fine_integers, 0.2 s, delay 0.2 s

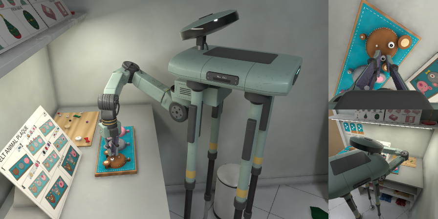R 418 319 63, 0 0 -100, 38 93 0, 12. Base. Camera -307 1060 752, 47 -77 -43, -85 -52 1
41758,31926,6332,-6051,-30822,-1,1228,0,0,0

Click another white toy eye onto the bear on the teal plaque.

41755,31933,6429,-6046,-30823,18,2246,4,7,1
